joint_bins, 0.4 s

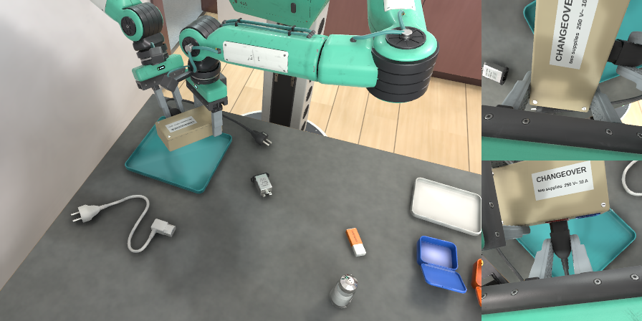R joints 102 42 -117 124 -107 43 -151, 504 -80 130, 24 42 -88, 86 -50 0, 24. L joints 89 20 -98 110 81 -86 60, 493 11 124, 10 5 -99, -51 -85 -9, 72. Torso joints 608. Camera 1025 367 745, -57 -29 -77, -45 89 0

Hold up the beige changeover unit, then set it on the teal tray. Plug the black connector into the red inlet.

128 127 128 127 129 128 128 1 125 134 131 125 139 137 121 143 128
